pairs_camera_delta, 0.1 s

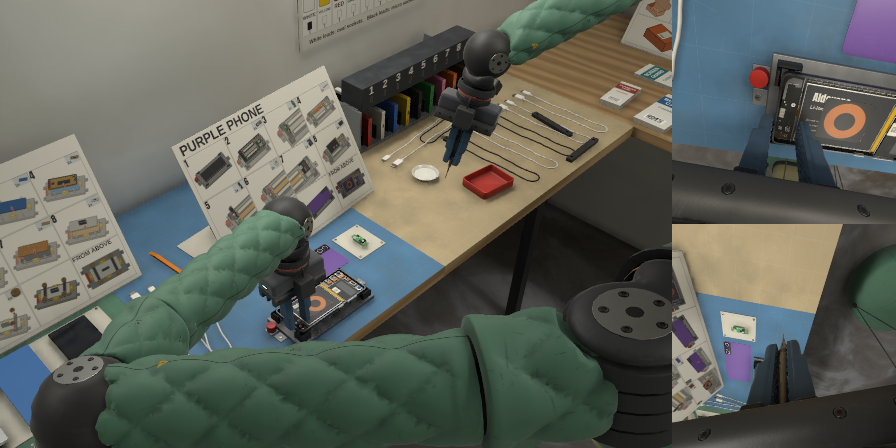R 224 -129 1392, -22 83 52, 90 38 -22, 9. L -70 167 1295, 6 81 58, 76 -42 50, 24. Base. Camera 994, 0 -77 -64

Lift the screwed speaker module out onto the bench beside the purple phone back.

R: position x=+0 y=+0 z=+0 grip=-8 | L: position x=+0 y=+0 z=+1 grip=-3 | base forward=+0 left=+0 turn_left=+0.0
